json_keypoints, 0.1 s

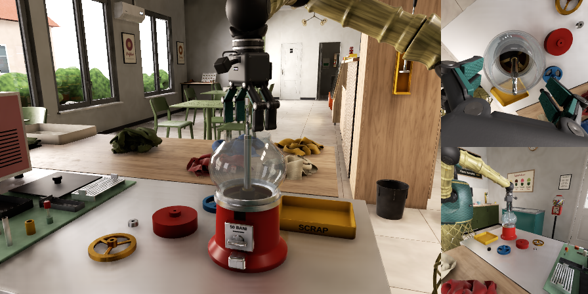R 710 -136 296, 0 -1 -100, 24 -97 1, 112. Base. Camera 903 513 415, -19 -95 -24, -98 20 -2
{"arm": {"points": [710.0, -135.5, 415.7, 693.9, -72.4, 295.3, 725.6, -200.2, 296.0]}, "base": [0.0, 0.0, 0.000]}

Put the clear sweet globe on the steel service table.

{"arm": {"points": [711.1, -135.5, 406.4, 695.0, -72.3, 286.1, 726.6, -200.1, 286.7]}, "base": [0.1, 0.1, 0.000]}
